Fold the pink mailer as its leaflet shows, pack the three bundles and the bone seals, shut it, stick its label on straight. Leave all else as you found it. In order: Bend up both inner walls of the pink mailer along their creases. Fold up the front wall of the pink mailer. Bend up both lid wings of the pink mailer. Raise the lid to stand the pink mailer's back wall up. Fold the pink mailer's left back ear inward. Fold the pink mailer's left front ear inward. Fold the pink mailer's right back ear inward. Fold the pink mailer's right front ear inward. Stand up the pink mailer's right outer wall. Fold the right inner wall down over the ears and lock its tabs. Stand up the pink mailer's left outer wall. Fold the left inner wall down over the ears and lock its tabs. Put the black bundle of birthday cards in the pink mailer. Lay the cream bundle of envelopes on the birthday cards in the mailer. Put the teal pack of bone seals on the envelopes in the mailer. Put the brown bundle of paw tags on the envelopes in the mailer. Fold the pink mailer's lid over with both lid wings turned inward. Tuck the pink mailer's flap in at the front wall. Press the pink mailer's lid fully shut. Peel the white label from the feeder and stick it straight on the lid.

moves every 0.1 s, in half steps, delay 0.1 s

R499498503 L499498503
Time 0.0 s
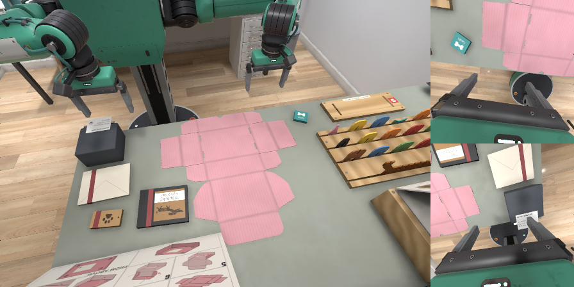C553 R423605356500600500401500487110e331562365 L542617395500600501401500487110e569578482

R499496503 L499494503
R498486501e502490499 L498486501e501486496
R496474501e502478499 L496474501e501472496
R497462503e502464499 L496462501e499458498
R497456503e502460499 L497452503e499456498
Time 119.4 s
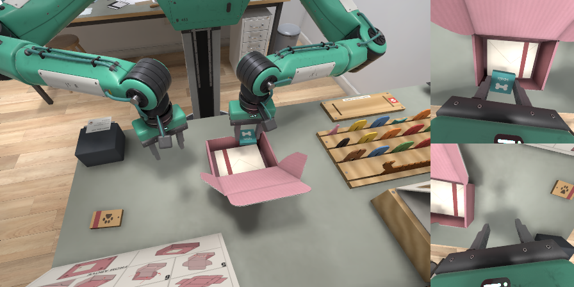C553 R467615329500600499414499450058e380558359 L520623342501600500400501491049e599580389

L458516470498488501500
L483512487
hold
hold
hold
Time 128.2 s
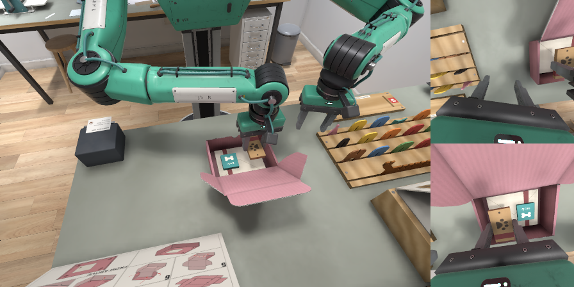C553 R526625338499600500402499481044e435570349 L567616346500600500401500517057e631568414

hold
R496498501
hold
hold
R497518503
R496538501
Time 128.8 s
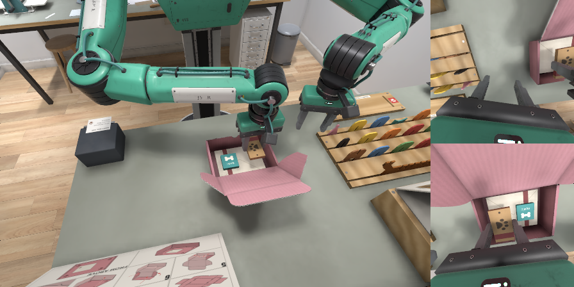C553 R526625338499600499402499481044e435570349 L567616346500600500401500517057e631568414

R496558501
R496562501
R497550503
R498530501
R499512503
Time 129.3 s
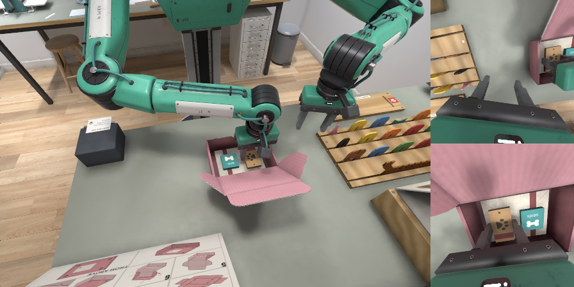C553 R526639338499600500402499481044e435576352 L567616346500600500401500517057e631568414

R497504503500500500511
hold
hold
hold
R498490501 L497498499500502500491
R498458501e499478492 L492496490496510508500
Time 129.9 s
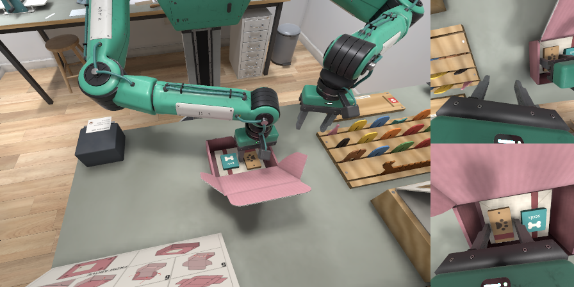C553 R525640339499600500402499481055e435577352 L567616346500600500401500517057e631568414

R496424501499500498500e495462485 L486496482495520516500
R487408498500494494500e479456482 L483494474492528521500
R471416495501486489493 L481494468489532525500
R442440483500472481500 L484496465490534527500
R414466476501458470500 L487498466490534528500
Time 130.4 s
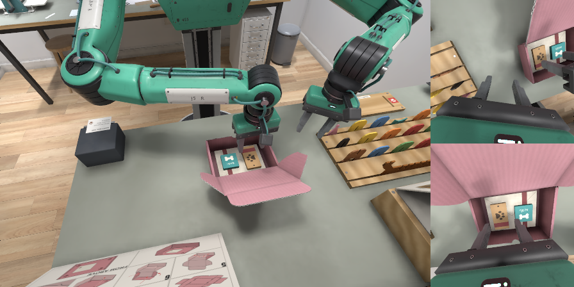C553 R524625338502600499402502478055e430569349 L565615342488599497406490532048e631569414

R397482469501450464500 L491498465490534527500
R393486470500448462500 L494498464490534527500
R396486471500448462500 L499500465490534527500
R396488471500448462500e376502551 L503502465490534527500
R395486469499448460500 L503502465490534527500
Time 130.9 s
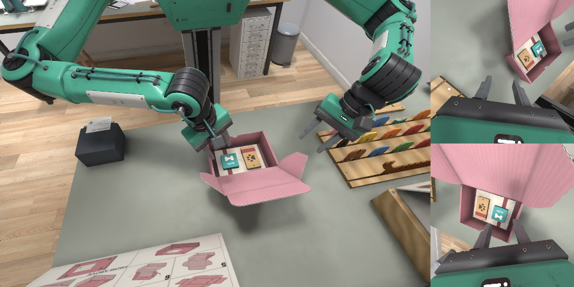C553 R498617330532595506426529439048e394570356 L563615331460592497428471563048e630573414

R398486466498448461500 L503502463490534527500
R422492454498448463500 L501502464490534527500
R452496438498446463500 L503502463490534527500
R492502418500446462500 L505504463490534527500
R518506408498448463500 L503502465492532526500
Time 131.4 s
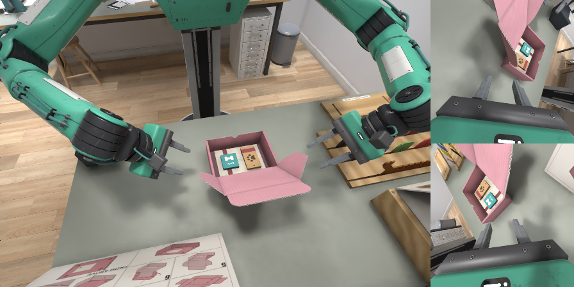C553 R476615319555580526474546415048e377572365 L564616322440580506459463583048e623577408

R526504420498458469500 L501502472492526521500
R519502443497468478500 L502500480494520515500
R510500473497482491500 L500496494496510508500
R504496494497494497500
hold
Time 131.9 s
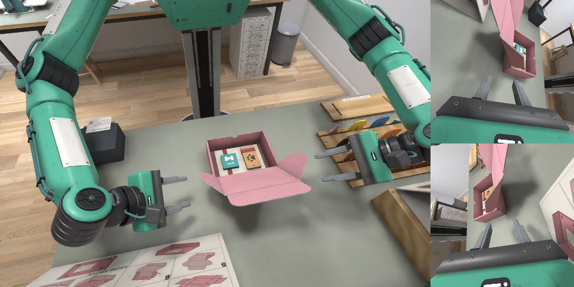C553 R480617301561565546515547413048e399575356 L564617314429569516484463591048e614578399

L499498503
hold
hold
hold
R501498504 L498498501
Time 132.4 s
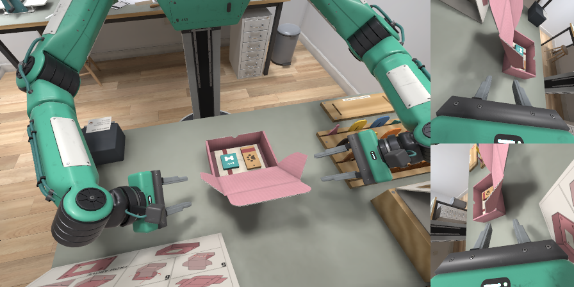C553 R480617301561566545515546413048e400575356 L564617315429569515483463591048e614578399

hold
R501500502
hold
hold
R528498510502502493500e516502497 L474498504498496507500e496506499
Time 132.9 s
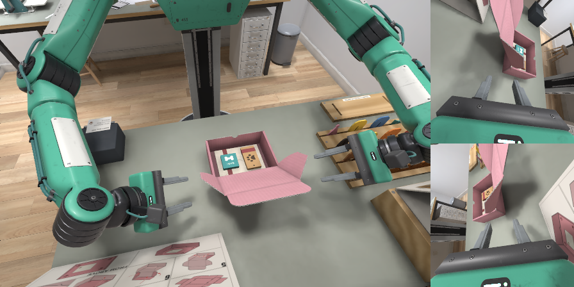C553 R481617301560566545515546413048e400575356 L564617314429569515483463591048e614578399

R556498515502504487500 L450496502496492514500e493516504
R564498517502506487500 L441498499497492516500
R555496513502508487503 L446496495496494514503
R551494513503506489500 L448496494497496511500
R547494514501506491500 L448492494497496509500
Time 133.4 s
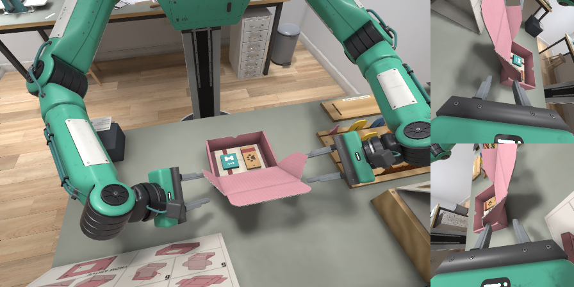C553 R492616303568559544516546413048e403578356 L553617314422562510482463591049e612582400

R547492514501506491500 L450490495499496509500
R546490512501504491493 L453490497499496509493
R541490510501504491500 L458490493499496509500
R534494506501504491473 L466494492499496509480
R520496504 L479496494
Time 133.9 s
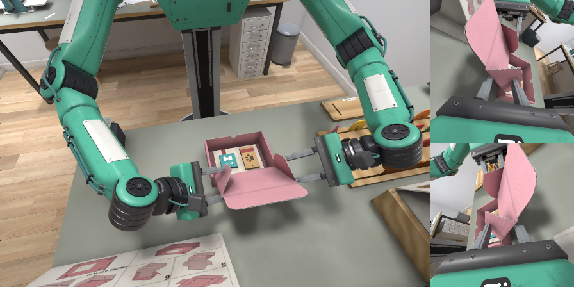C553 R503615306573553542516546413051e408582357 L542615312418556507483463591044e608586399

R511496503499502498460 L487496500499498503476
R503494503500502500490 L494494502
R500494506500502500483 L494492508
R499492517 L491488518
R496484527496500499500e474496504 L492484528498500501500e516498511
